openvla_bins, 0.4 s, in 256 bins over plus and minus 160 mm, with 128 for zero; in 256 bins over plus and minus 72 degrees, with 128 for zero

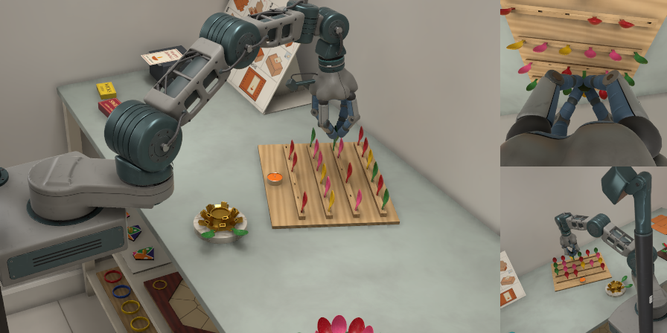R 204 -87 1943, 11 87 48, 58 -45 68, 10, tips 0 -14 157, 13 0 156, 0 15 156, -13 0 156. Base. Camera 1085, 1 -85 -53

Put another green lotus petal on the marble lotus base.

49 148 114 91 81 112 0 128 129 128 127 128 128 128 127 127 130 128 127 128 128 128
